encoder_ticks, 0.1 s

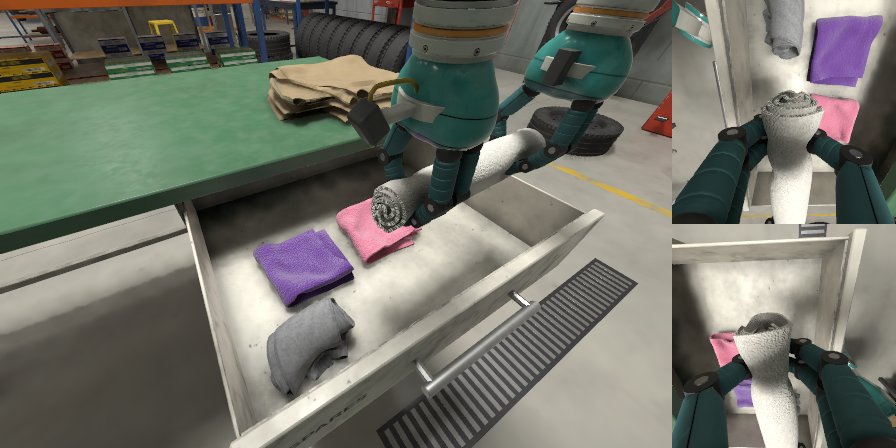R joints 70 58 -64 86 -95 81 10, 512 -252 856, 0 7 -100, -85 -52 -4, 14, tips 0 -30 145, 12 1 145, -12 1 146. L joints 106 18 -100 87 -85 61 118, 412 -86 858, 6 -4 -100, 87 50 4, 8, tips 0 21 145, 12 -4 147, -12 -4 147. Torso joints 479. Base. Head 0 43. Camera 191 0 1038, 73 0 -68, 0 -100 0
2849,2712,1319,3031,962,2965,2162,14,0,-30,145,12,1,145,-12,1,146,3257,2257,906,3034,1084,2744,3392,8,0,21,145,12,-4,147,-12,-4,147,479,0,0,2048,2048,2536

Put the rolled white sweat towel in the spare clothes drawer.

2832,2696,1307,3014,946,2949,2162,0,0,-8,137,12,-13,137,-12,-16,137,3227,2243,894,3017,1069,2725,3384,0,0,-3,135,12,15,137,-12,14,138,479,0,0,2048,2048,2536
